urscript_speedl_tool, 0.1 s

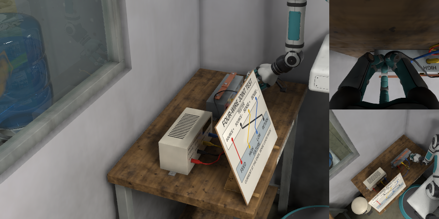R 339 1023 1892, -67 68 31, -75 -59 -30, 9, tips 0 -11 146, 12 -3 147, 8 9 146, -8 13 145, -9 -2 145. Base. Camera 1069, -2 51 86, 100 5 0

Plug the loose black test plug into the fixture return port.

speedl(in_tool([-0.004, 0.008, 0.007, 0.00, 0.00, 0.00]), a=5)
rq_move(221)
set_thumb([0.000, 0.000, 0.000])
set_index([0.000, 0.000, 0.000])
set_middle([0.000, 0.000, 0.000])
set_ring([0.000, 0.000, 0.000])
set_little([0.000, 0.000, 0.000])
set_base([-0.004, 0.000, 0.00])
